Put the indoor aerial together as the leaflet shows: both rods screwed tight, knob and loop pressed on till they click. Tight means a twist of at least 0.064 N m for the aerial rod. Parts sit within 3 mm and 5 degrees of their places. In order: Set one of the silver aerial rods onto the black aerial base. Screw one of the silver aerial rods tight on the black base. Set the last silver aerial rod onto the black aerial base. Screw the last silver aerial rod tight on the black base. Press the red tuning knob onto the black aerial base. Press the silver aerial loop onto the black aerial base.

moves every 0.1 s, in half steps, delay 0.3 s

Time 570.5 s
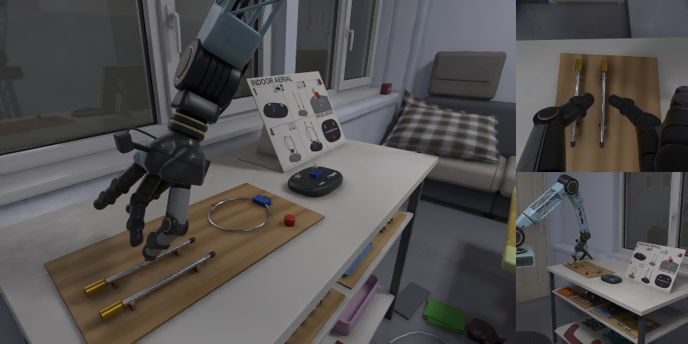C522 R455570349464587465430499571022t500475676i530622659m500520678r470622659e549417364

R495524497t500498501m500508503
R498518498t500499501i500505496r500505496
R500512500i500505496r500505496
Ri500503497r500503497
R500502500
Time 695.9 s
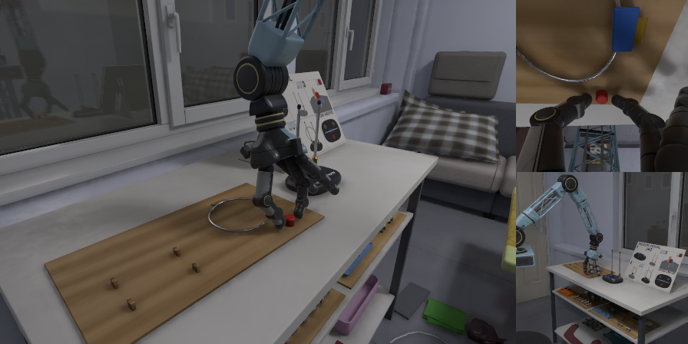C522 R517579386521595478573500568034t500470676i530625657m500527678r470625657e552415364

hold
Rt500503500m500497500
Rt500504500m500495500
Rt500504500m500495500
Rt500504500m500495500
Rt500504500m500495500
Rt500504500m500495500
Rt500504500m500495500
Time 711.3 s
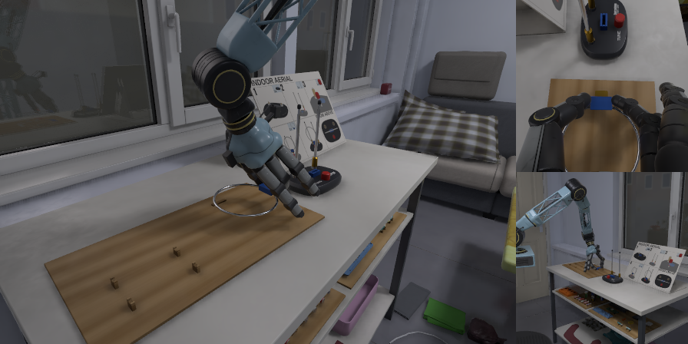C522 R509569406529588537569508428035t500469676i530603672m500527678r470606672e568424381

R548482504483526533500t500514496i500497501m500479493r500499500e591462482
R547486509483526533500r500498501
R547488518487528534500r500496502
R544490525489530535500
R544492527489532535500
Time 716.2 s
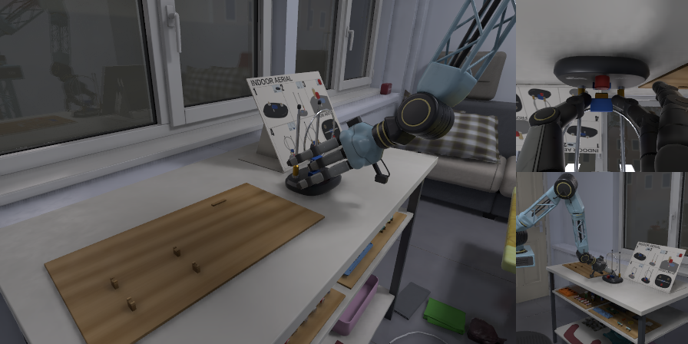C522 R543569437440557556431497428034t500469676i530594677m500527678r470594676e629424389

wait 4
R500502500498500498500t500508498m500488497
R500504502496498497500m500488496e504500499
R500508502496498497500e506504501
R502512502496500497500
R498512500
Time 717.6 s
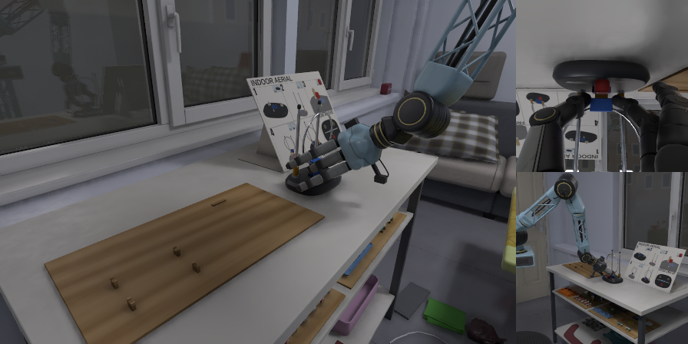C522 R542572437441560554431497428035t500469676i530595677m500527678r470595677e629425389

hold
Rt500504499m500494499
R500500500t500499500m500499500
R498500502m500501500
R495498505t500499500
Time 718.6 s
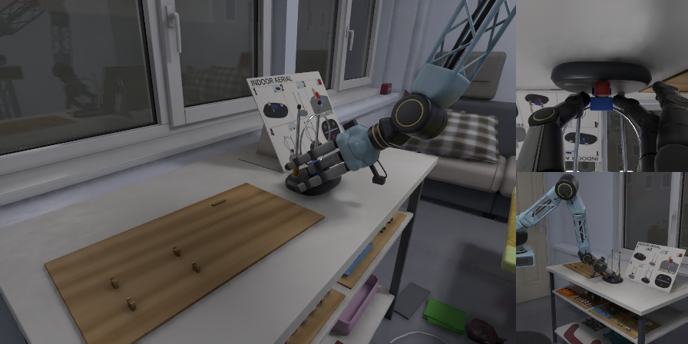C522 R541573438441560554431496428039t500467676i530595677m500529678r470595677e628426390

Ri500516491m500502500r500516491
Rt500503500i500530481m500498500r500529480
Rt500506500m500495500r500525483
hold
Rt500506500m500495500
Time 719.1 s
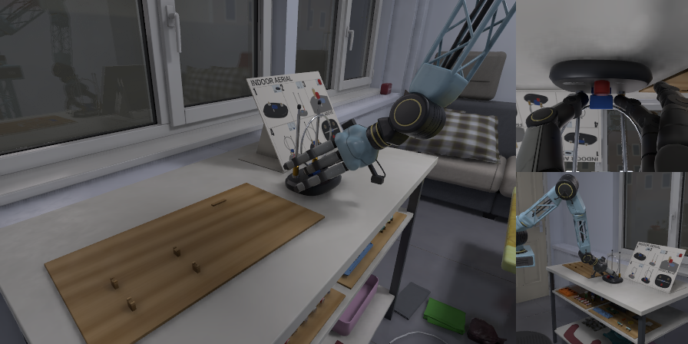C522 R541573438441560554431496428045t500464676i530600674m500532678r470600674e628426390

Rt500502499m500498499
Rt500514495i500499500m500480493r500498502
Rt500527489i500496503m500461482r500495505
R500502500t500535484i500493506m500450472r500491508
R500504500t500534485i500493505m500451473r500491507
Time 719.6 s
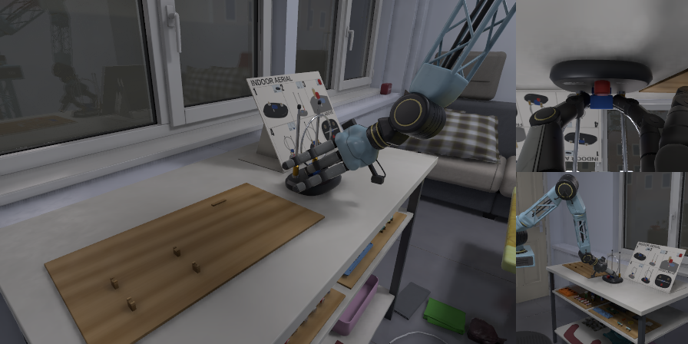C522 R541573438441560554431496428035t500469676i530623659m500527678r470624657e628426390

R500508498t500534485i500495504r500492506
R500512498i500495503r500492506
R500516498i500494504r500492505
R500520498r500493505
R500522498i500494504
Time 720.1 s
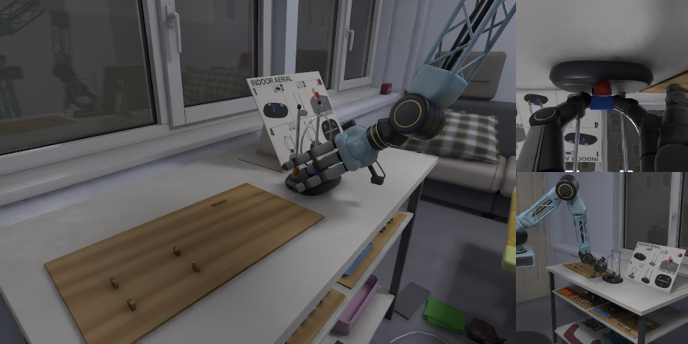C522 R541573439440560554431497428033t500471675i530611668m500527677r470612667e628426391

R501522496r500496502
Rr500501499
Ri500499500r500502499
Ri500501499r500498501
Ri500500499r500497502
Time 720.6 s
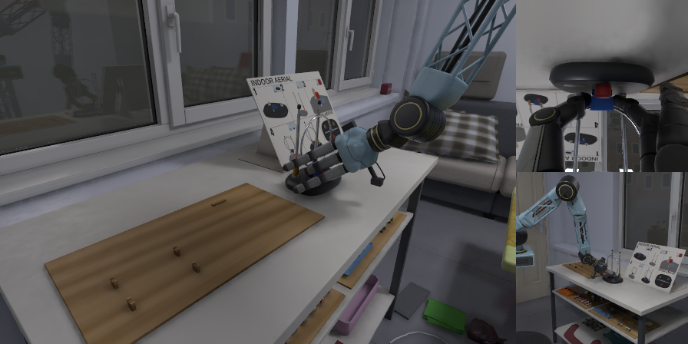C522 R541574439440559554431497427032t500471675i530604673m500527677r470604672e628427391

Ri500497501r500499501
R499514496i500495502r500499500
R501506496i500494503r500501499
R501500496i500494503e505496497
R501494496r500497501e505494495
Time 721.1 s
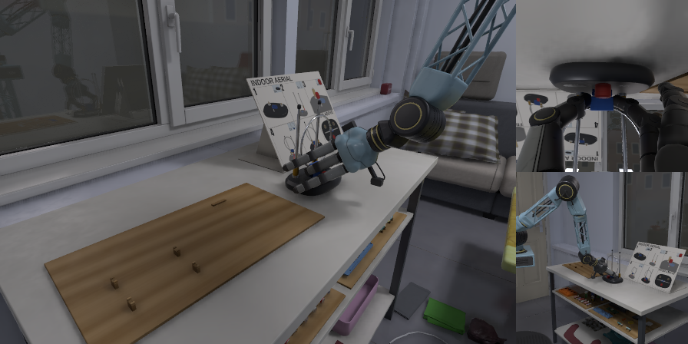C522 R541574439440559554431497428032t500471675i530601674m500527677r470604672e628427391

R501492496e503494496
hold
R500494500r500495502
hold
Rr500495502
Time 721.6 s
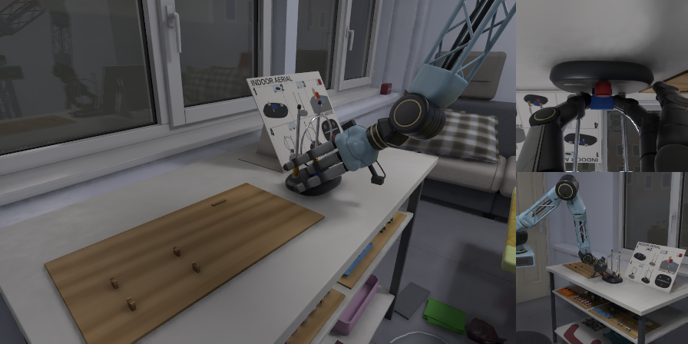C522 R541573438441560553431496428032t500471675i530595676m500527677r470601674e628426390

hold
Rt500526490m500461482r500499501
Rt500509498m500486496r500501500
R500500498t500499500m500499500r500502499
Rm500501500
R502500498
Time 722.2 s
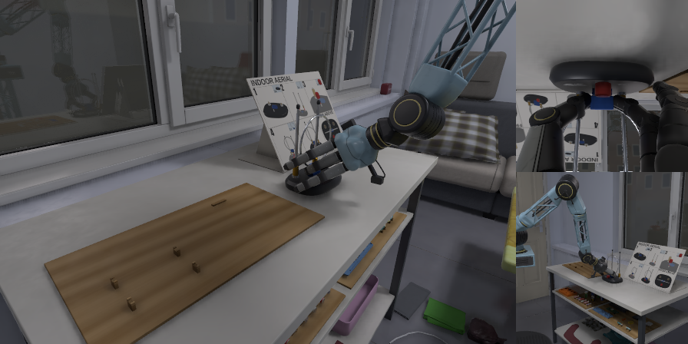C522 R541573438441560553431496428033t500470675i530595676m500527678r470596676e628426390

R507498495t500500499
R513496488t500498499m500502499
R525488476498500498500t500493500i500510495m500507500r500509495
R537478467495500495500t500489501i500517491m500512500r500518490e521462465
R547454458490498488500t500487501i500519489m500512500r500520488e540434435
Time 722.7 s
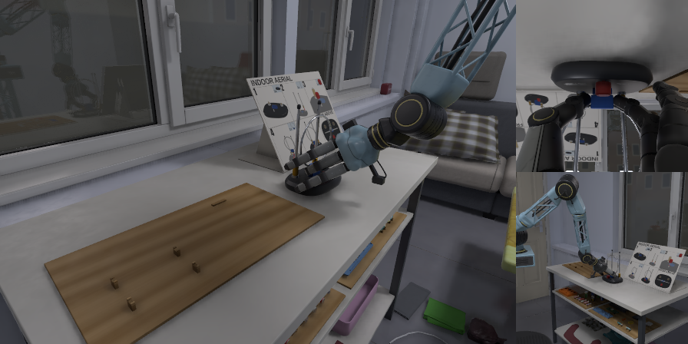C522 R542573438441560554431496428038t500468675i530595676m500530678r470597675e629426390

R552432453484498478500t500489500i500515490m500510500r500517488e547410405
R547422456483496474500t500493500i500511492r500510492e534402391
R538424463480496476500i500509493r500507494e510408390
R528440473484496480500i500506494e492428409
R518458481489498485500i500504496
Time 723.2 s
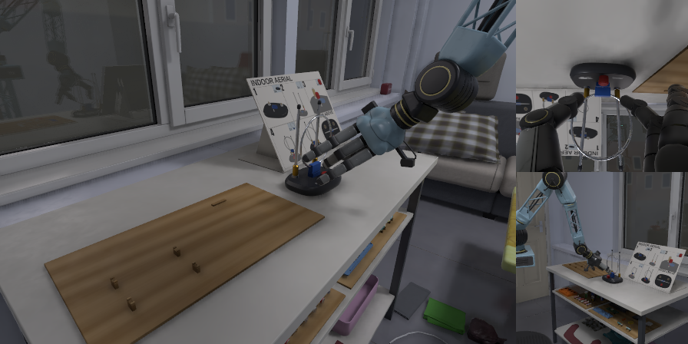C522 R554561427448571548431499427065t500455676i530616664m500544678r470619662e636412376

R507478493493500493500
hold
R502500500498500500500
hold
hold
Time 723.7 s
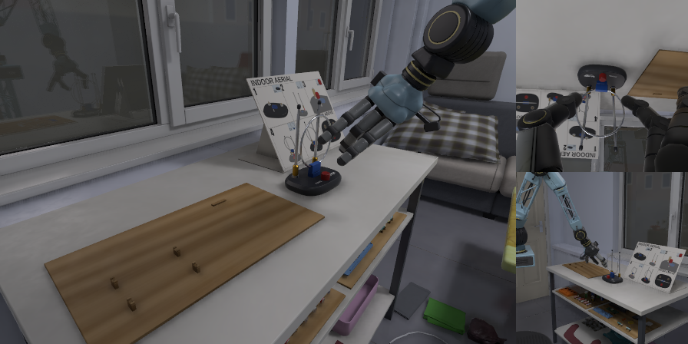C522 R559550422457581539433500426069t500453676i530624657m500545678r470624658e635395355

hold
hold
hold
hold
hold
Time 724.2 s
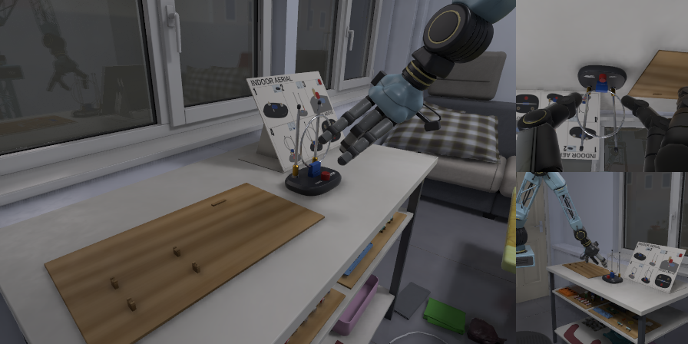C522 R560550422457582539433500426069t500453676i530624657m500545678r470624658e635395355

hold
hold
hold
hold
hold
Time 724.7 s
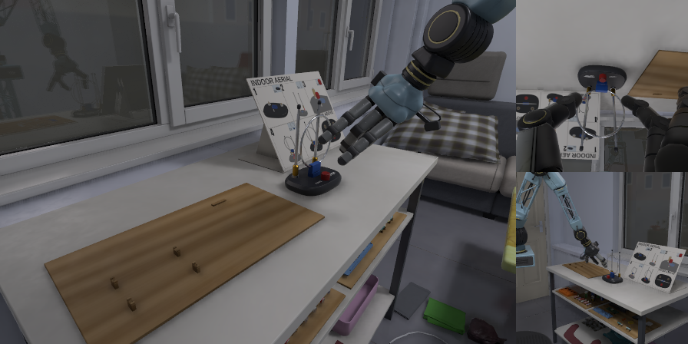C522 R559550422457582539433500426069t500453676i530624657m500545678r470624658e635395355

done
